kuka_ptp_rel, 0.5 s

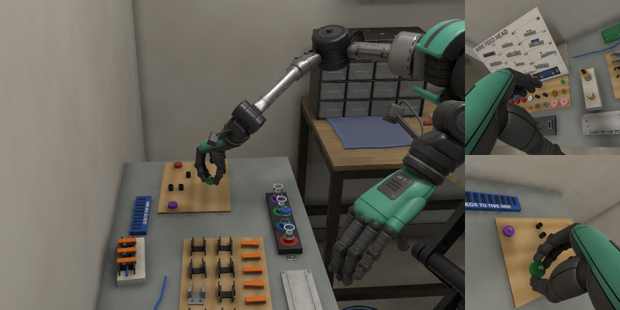R joints 88 69 -99 94 -132 78 -78, 520 -465 96, 1 0 -100, 39 -92 1, 17, tips 15 32 124, 24 64 125, 6 63 125, -10 40 59, -21 40 54. L joints 66 34 -32 101 42 -103 34, 565 191 321, 0 0 -100, -100 0 0, 96, tips 15 12 123, 21 -106 124, 4 -106 125, -13 -107 122, -28 -104 102. Torso joints 284. Base. Camera 1029 693 827, -39 -79 -47, -90 44 0

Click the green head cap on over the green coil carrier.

R: PTP_REL {A1 -2.16, A2 9.37, A3 -0.03, A4 27.31, A5 -4.51, A6 11.59, A7 14.21}
R: GRIP(1.7)
R: SET_thumb({thumb_x -0.2, thumb_y 1.0, thumb_z 0.0})
R: SET_index({index_x 0.0, index_y -1.0, index_z 0.0})
R: SET_ring({ring_x 0.8, ring_y 0.9, ring_z -0.6})
R: SET_little({little_x -0.4, little_y 1.4, little_z -2.0})
L: PTP_REL {A1 0.02, A2 -0.02, A3 -0.02, A4 -0.06, A5 -0.01, A6 0.02, A7 -0.02}
